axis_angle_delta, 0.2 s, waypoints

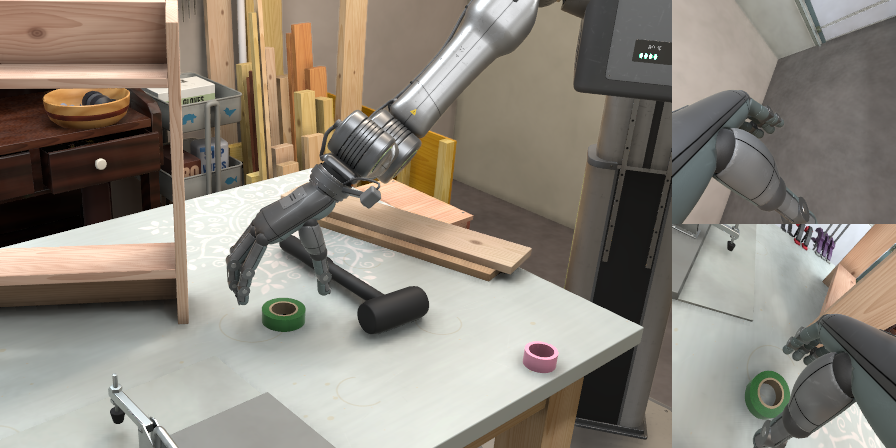R 669 -561 56, 0 0 -100, 50 -87 0, 106, tips 18 -6 148, 25 118 149, 5 118 149, -15 119 145, -33 117 126. L 689 495 222, 0 0 -100, -100 0 0, 114, tips 18 13 147, 25 -124 148, 5 -124 149, -15 -125 145, -33 -123 122. Camera 1721 -225 675, -88 -22 -42, -26 96 4

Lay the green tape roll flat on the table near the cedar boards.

right position: 0.0 0.0 -0.3; gripper: 10.2; thumb: 0.0 0.3 0.0; index: 0.0 -0.4 0.0; middle: 0.0 -0.3 0.0; ring: 0.0 -0.3 0.0; little: 0.0 -0.4 0.2
left position: 0.0 0.0 0.0; rotation: 0.16 -0.96 0.22 0.1
